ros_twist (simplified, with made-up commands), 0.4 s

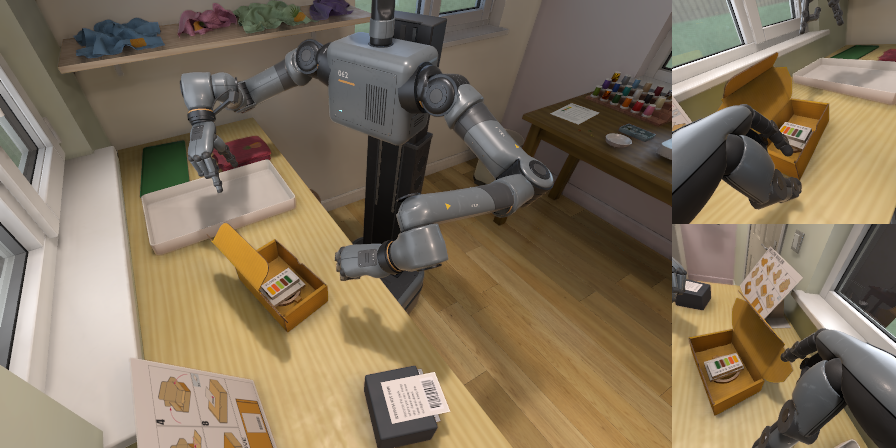R 539 -136 270, -13 28 -95, 89 45 1, 68, tips 17 -12 122, 29 101 125, 6 44 76, -13 40 69. L 504 259 171, -28 -32 -90, -64 76 -7, 15, tips 17 -24 124, 25 -69 125, 6 -44 75, -13 -40 67. Base. Camera 914 560 783, -55 -47 -69, -64 77 -2

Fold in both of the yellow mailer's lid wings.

right_twist: {linear: {x: 0.009, y: -0.001, z: -0.018}, angular: {x: 0.11, y: 0.02, z: -0.13}}
right_gripper: {position: 0.054}
right_thumb: {thumb_x: 0.000, thumb_y: 0.038, thumb_z: 0.005}
right_index: {index_x: -0.004, index_y: -0.025, index_z: 0.004}
right_middle: {middle_x: 0.000, middle_y: 0.000, middle_z: 0.000}
right_ring: {ring_x: 0.000, ring_y: 0.000, ring_z: 0.000}
left_twist: {linear: {x: 0.035, y: 0.013, z: -0.004}, angular: {x: -0.12, y: 0.07, z: 0.24}}
left_gripper: {position: 0.010}
left_thumb: {thumb_x: 0.002, thumb_y: -0.013, thumb_z: -0.002}
left_index: {index_x: -0.002, index_y: 0.010, index_z: -0.002}
left_middle: {middle_x: 0.000, middle_y: 0.000, middle_z: -0.003}
left_ring: {ring_x: 0.000, ring_y: 0.000, ring_z: 0.000}
cmd_vel: {linear: {x: 0.000, y: 0.000}, angular: {z: 0.000}}
